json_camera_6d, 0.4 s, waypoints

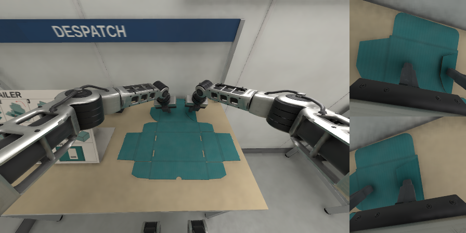R 94 -39 693, -17 39 91, 99 8 15, 0. L -35 -35 695, 14 39 91, 99 -4 -14, 0. Base. Head -1 46. Camera 1311, 0 -70 -72
{"right": {"position": [0.094, -0.039, 0.693], "rotation": [0.013, -0.919, 0.393, 0.986, 0.078, 0.149], "gripper": 0.000}, "left": {"position": [-0.035, -0.035, 0.695], "rotation": [0.016, -0.922, 0.388, 0.990, -0.040, -0.137], "gripper": 0.000}, "base": [0.000, 0.000, 0.000], "head": [-0.025, 0.799]}

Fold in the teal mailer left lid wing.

{"right": {"position": [0.094, -0.030, 0.701], "rotation": [0.013, -0.918, 0.396, 0.986, 0.078, 0.150], "gripper": 0.000}, "left": {"position": [-0.127, -0.047, 0.684], "rotation": [0.011, -0.917, 0.398, 0.999, -0.005, -0.039], "gripper": 0.000}, "base": [0.000, 0.000, 0.000], "head": [-0.026, 0.799]}
